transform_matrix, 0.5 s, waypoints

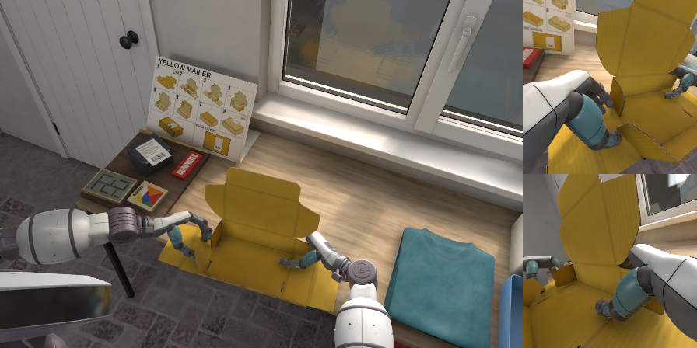R 753 -129 783, -27 79 -55, 80 50 33, 46, tips 31 27 152, 30 94 155, 6 91 155. L 653 116 789, 0 -70 -72, -100 2 -2, 51, tips 22 -20 153, 30 -96 154, 7 -88 152. Base. Camera 101 -323 1895, 61 27 -75, 43 -90 3
right matrix: -0.531 0.804 -0.267 0.753 0.352 0.496 0.794 -0.129 0.771 0.328 -0.546 0.783; gripper: 0.046; thumb: 0.031 0.027 0.152; index: 0.030 0.094 0.155; middle: 0.006 0.091 0.155
left matrix: -0.028 -1.000 0.002 0.653 -0.715 0.018 -0.699 0.116 0.698 -0.021 -0.715 0.789; gripper: 0.051; thumb: 0.022 -0.020 0.153; index: 0.030 -0.096 0.154; middle: 0.007 -0.088 0.152
base: 0.000 0.000 0.000

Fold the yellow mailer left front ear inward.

right matrix: -0.537 0.802 -0.260 0.754 0.356 0.495 0.793 -0.129 0.765 0.333 -0.552 0.777; gripper: 0.050; thumb: 0.021 0.022 0.153; index: 0.030 0.094 0.154
left matrix: -0.019 -1.000 -0.006 0.654 -0.716 0.018 -0.698 0.115 0.698 -0.009 -0.716 0.803; gripper: 0.059; thumb: 0.022 -0.022 0.153; middle: 0.004 -0.104 0.156
